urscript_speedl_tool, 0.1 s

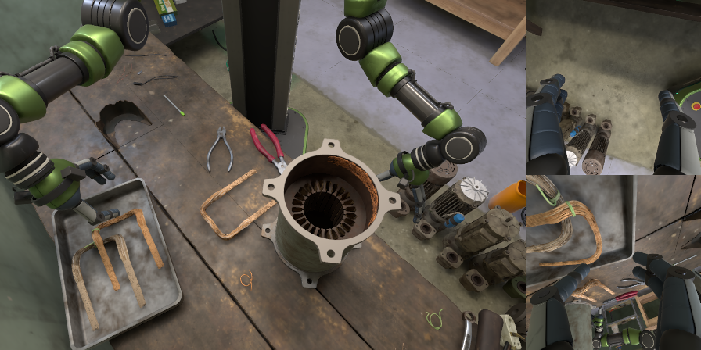R -310 546 270, 25 92 30, -38 -19 91, 61, tips 0 -43 146, 12 35 147, -12 35 147. L 362 738 343, -11 93 -36, -77 15 62, 126, tips 0 75 145, 12 -74 147, -12 -74 147. Camera 1403, 1 87 50, 100 -1 0

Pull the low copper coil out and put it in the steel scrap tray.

speedl(in_tool([-0.072, 0.078, -0.097, 0.00, 0.00, 0.00]), a=5) # right
rq_move(134) # right
set_thumb([0.000, 0.000, 0.000]) # right
set_index([0.000, 0.000, 0.000]) # right
set_middle([0.000, 0.000, 0.000]) # right
speedl(in_tool([0.000, 0.000, 0.000, 0.00, 0.00, 0.00]), a=5) # left
rq_move(0) # left
set_thumb([0.000, 0.000, 0.000]) # left
set_index([0.000, 0.000, 0.000]) # left
set_middle([0.000, 0.000, 0.000]) # left
